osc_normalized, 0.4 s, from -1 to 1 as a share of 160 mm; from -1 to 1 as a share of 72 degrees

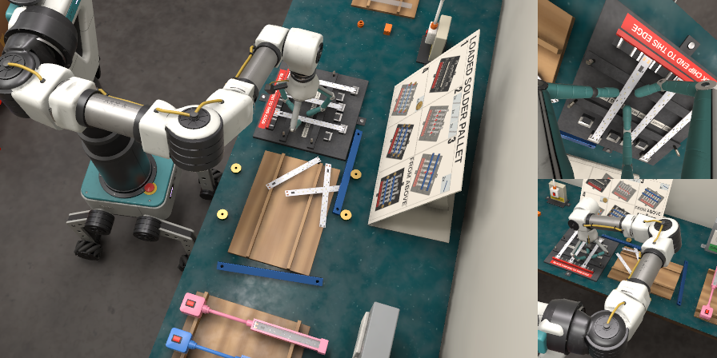R 584 24 -4, -2 0 -100, 13 99 0, 29, tips 0 -22 168, 18 10 167, -18 10 168. Base. Camera 674 -793 1253, -10 45 -89, 99 15 -4

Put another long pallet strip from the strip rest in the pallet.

[0.004, -0.017, 0.120, 0.001, 0.001, 0.014, 0.62, 0.000, 0.000, 0.000, 0.020, 0.013, 0.003, -0.005, 0.006, 0.001, 0.000, 0.000, 0.000]
